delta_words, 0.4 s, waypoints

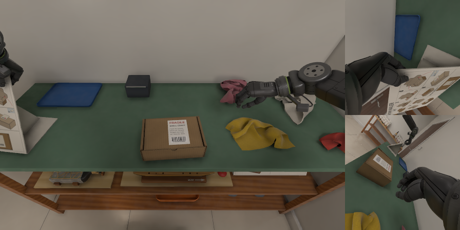R 248 376 414, -30 93 20, -93 -34 16, 8, tips 13 29 104, 20 50 105, 5 50 105, -8 33 56, -18 33 50. L -577 313 453, -65 72 -24, -12 -41 -91, 0, tips 12 -31 104, 19 -41 104, 3 -43 104, -11 -43 102, -24 -44 92. Base. Head 0 46. Camera 547, 0 72 70, 100 0 0

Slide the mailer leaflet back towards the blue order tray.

R right 0 open 1t499500501i500500500m500500500r500500500l500500500 L right 20 away 8 ccw 1t504474487i498510495m500504498r501505498l501502499 B500500500
